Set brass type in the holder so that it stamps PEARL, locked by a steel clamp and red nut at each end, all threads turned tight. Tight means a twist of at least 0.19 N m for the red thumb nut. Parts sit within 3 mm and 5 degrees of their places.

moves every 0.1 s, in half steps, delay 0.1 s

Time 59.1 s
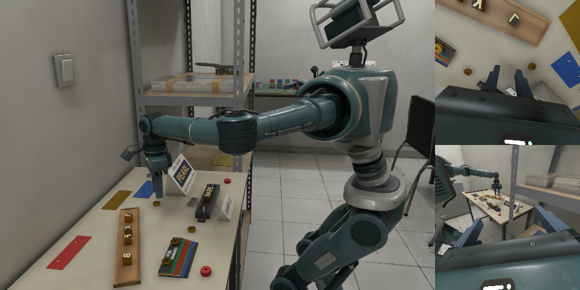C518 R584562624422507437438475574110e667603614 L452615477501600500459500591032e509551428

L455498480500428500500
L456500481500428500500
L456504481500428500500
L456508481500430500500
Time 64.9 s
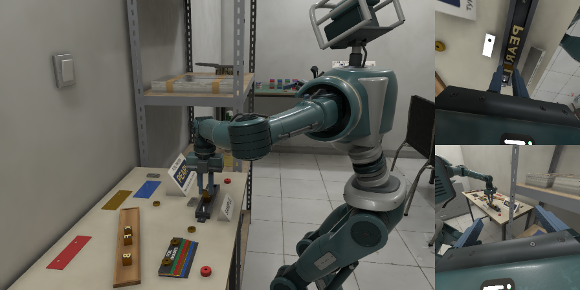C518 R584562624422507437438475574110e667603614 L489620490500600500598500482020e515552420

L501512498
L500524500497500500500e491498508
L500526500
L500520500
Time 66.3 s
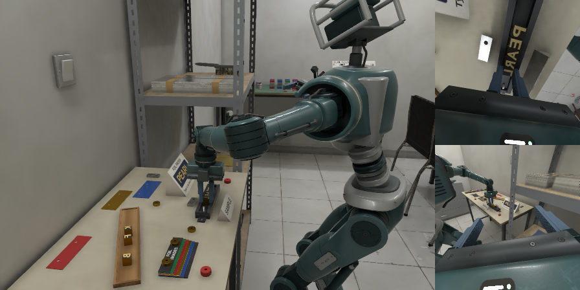C518 R584562624422507437438475574110e667603614 L489627490500600499598500482020e514552422

hold
hold
L502486501
L500462500
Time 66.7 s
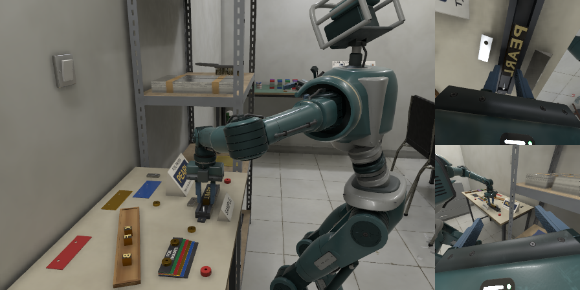C518 R584562624422507437438475574110e667603614 L489628490500600499598500482032e514552422

L491444511500502500500
L474440533500506500500
L462466549502508501500
L458510551502508501500
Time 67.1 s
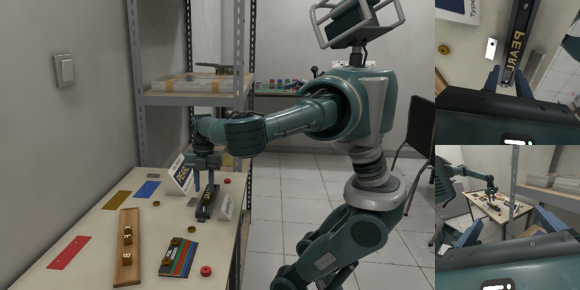C518 R584562624422507437438475574110e667603614 L486617493500600499598500481032e512551424

L465538541500506500500
L476546527500504500500
L489534514502504501500
L496516505502502501500
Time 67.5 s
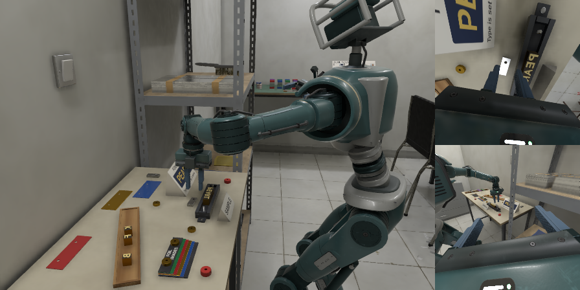C518 R584562624422507437438475574110e667603614 L479623502500600499597500476032e505553433

hold
hold
L498514499498502499496
L498528499498504499500
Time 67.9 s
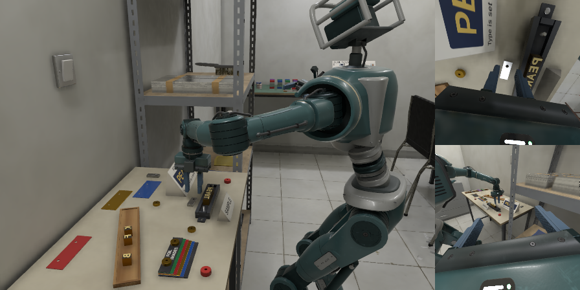C518 R584562624422507437438475574110e667603614 L478625503500600500597500475032e505554434

L498532499e495504509
L501528498500502500500e497502508
L500518500
L500512500
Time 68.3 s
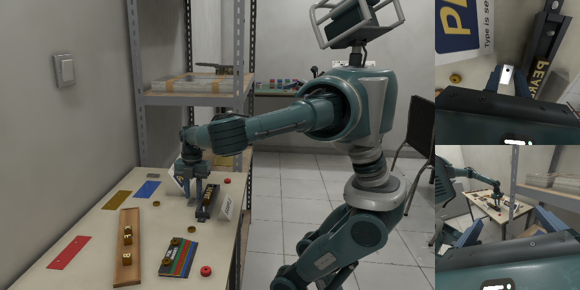C518 R584562624422507437438475574110e667603614 L478631502500600499596499473028e504555435

L500506500
L500502500
hold
L500500500500500500482
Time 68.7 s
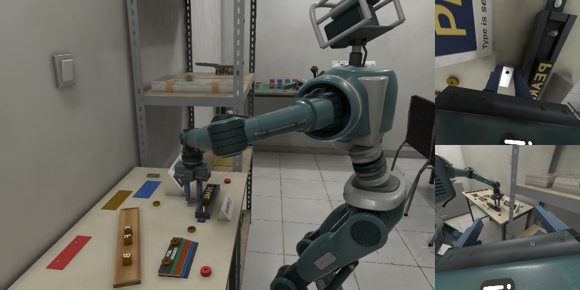C518 R584562624422507437438475574110e667603614 L478633502500600499596500473028e504555436

hold
hold
hold
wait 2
L500476500
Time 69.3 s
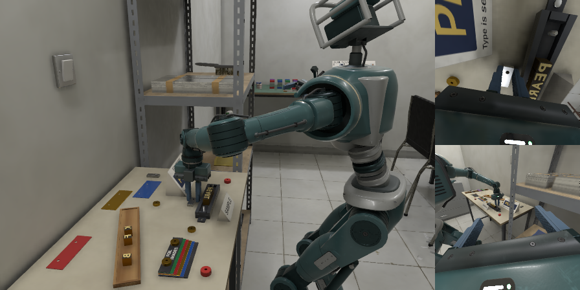C518 R584562624422507437438475574110e667603614 L478633502500600499596500473021e504555436

L500450500500498500500
L501438498500490500500
L502442494500478500500
L503458490500458500500
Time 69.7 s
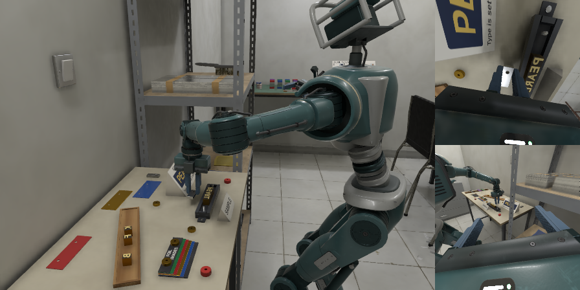C518 R584562624422507437438475574110e667603614 L478624502500600499597500476021e505553434

L504474488500438500500
L506482487500430500500
L507486485500430500500
L507488485500428500500
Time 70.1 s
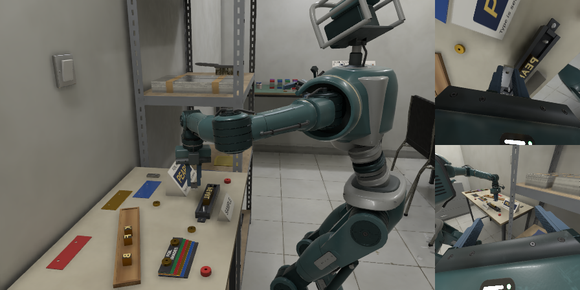C518 R584562624422507437438475574110e667603614 L479617500500600499598500517021e507552431

L506490482500428500500
L506492482500430500500
L508496481500430500500
L508498481501428498500e511492483
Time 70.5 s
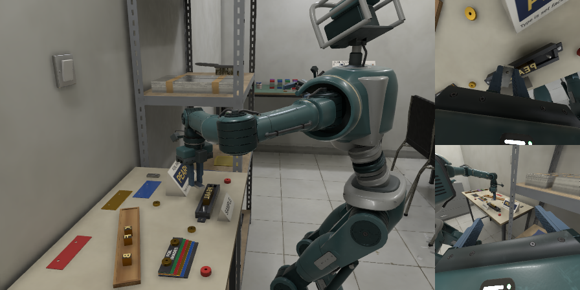C518 R584562624422507437438475574110e667603614 L481615496500600499575501566021e509551427

L506500479501428498500
L508500481500430500500
L509500479500430500500
L508500481500428500500
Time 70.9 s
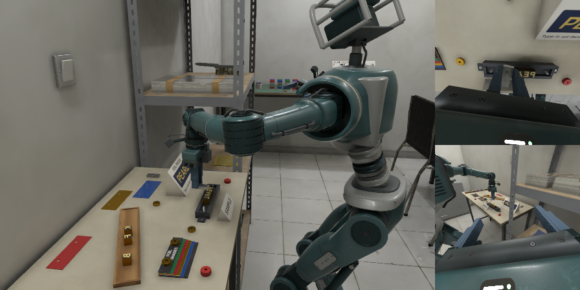C518 R584562624422507437438475574110e667603614 L482615492500600500529500596021e513550423

L508502481500428500500
L508504481500430500500
L508506481501430498500
L506508482501428498500
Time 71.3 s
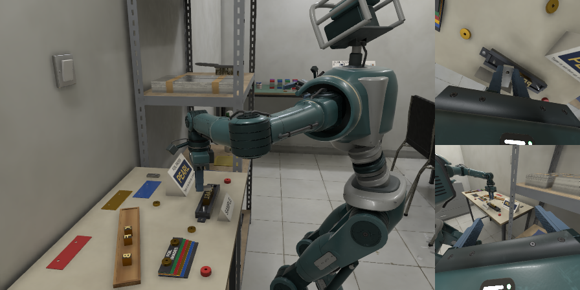C518 R584562624422507437438475574110e667603614 L484615487500600499475500597021e516550419

L506508482500428500500
L506510482500430500500
L505512484500428500500
L506514487501428498500
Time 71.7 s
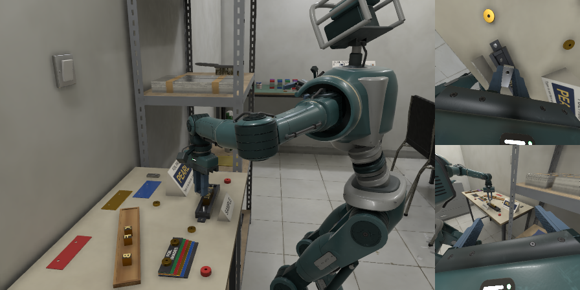C518 R584562624422507437438475574110e667603614 L486617483500600500429500570021e519551416

L506516487501432498500
L504516485500444500500
L506518487500460500500
L503512492500478500500
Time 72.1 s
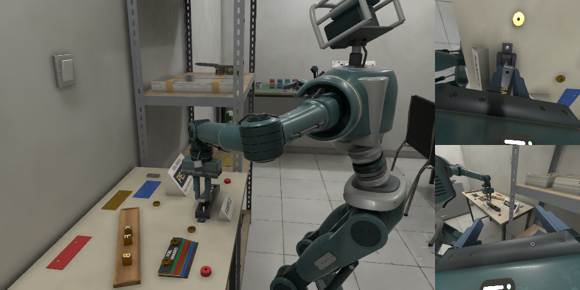C518 R584562624422507437438475574110e667603614 L487621480500600500404500527021e521551414

hold
hold
L502504501
L502508501500500497500
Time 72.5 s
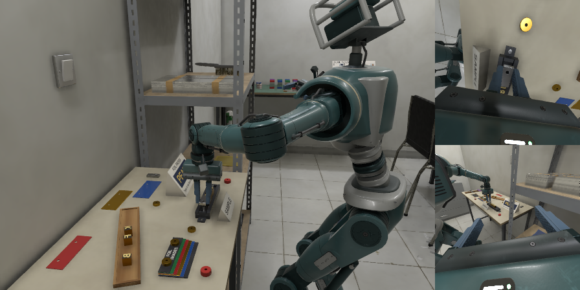C518 R584562624422507437438475574110e667603614 L487622479500600500402500518021e522551414

L502510501
L500510503
L499510502
L500508500
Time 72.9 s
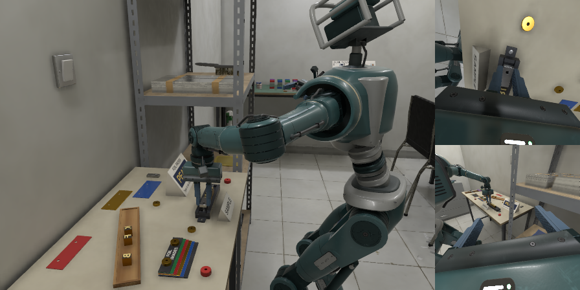C518 R584562624422507437438475574110e667603614 L488624479501600500402501517021e521551415

L500504503
L502504504
L502504504
L500500503
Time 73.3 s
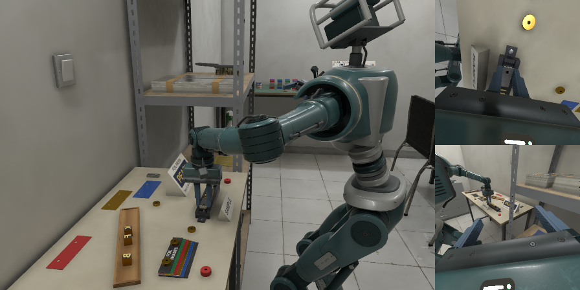C518 R584562624422507437438475574110e667603614 L488625480501600500402501518021e521551415

L500498503
L501500506
L500500503
L500502503
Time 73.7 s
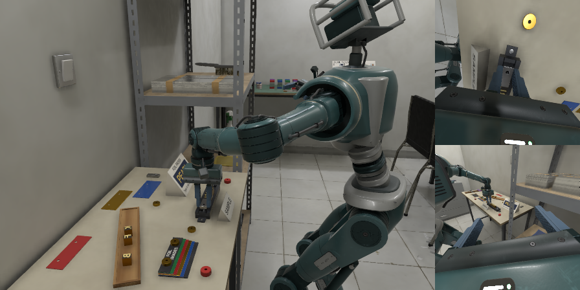C518 R584562624422507437438475574110e667603614 L488626480501600499402501517021e520552415

L500504500
hold
hold
L500500500
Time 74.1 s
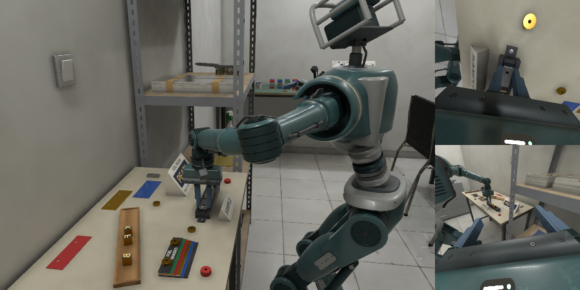C518 R584562624422507437438475574110e667603614 L488626480501600500402501518021e520552415

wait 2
L500506500
L500512500
L500510500
hold
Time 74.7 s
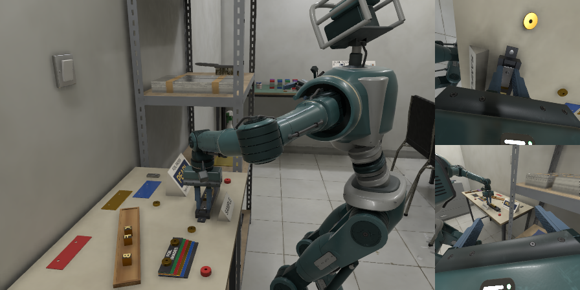C518 R584562624422507437438475574110e667603614 L488628480501600500402501518021e520552416

hold
L500500500500500500511
hold
hold
hold
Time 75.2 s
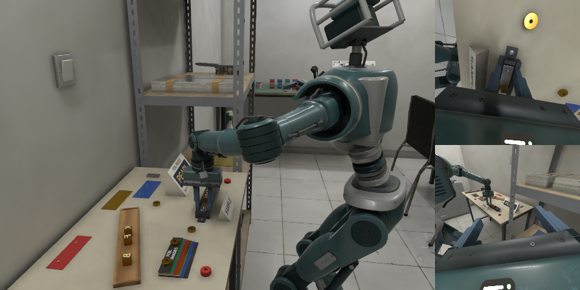C518 R584562624422507437438475574110e667603614 L488628480501600500402501518031e520552416

L500486500
L500462500
L501444483500510500500
L502440453500530500503
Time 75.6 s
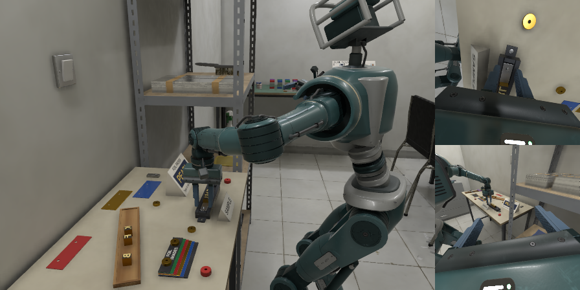C518 R584562624422507437438475574110e667603614 L488624480501600500402501517032e521551415

L505454425500548500504
Re499500502 L505480407500562500500e576494453
L504496398499568502500e579500455
L504502398499570502500e577498464
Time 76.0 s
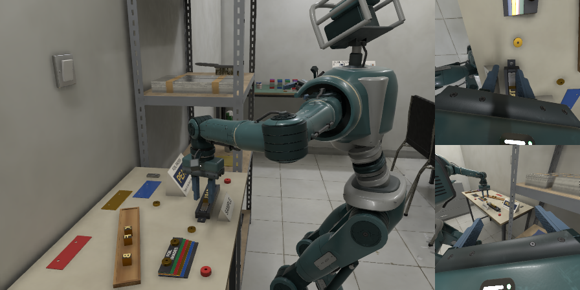C518 R584562624422507437438475574110e667603614 L488614465501600500413501549036e534548406

L505502394500570500504
L505500397500570500500
L503502396499572502500
L503502396499572502500e557498486
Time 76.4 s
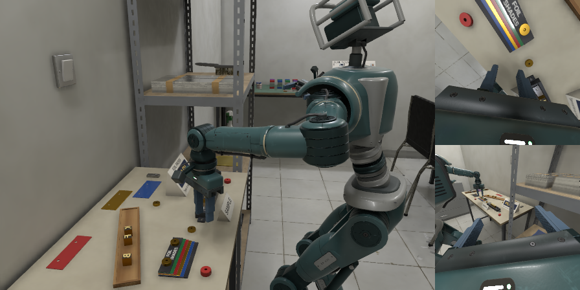C518 R584562624422507437438475574110e667603614 L490614442501600500449500586040e550547399

L504510401499568502500e549502490
L503524408499566502500e532500495
L502538423499556502500e521502496
L501544447499536502500
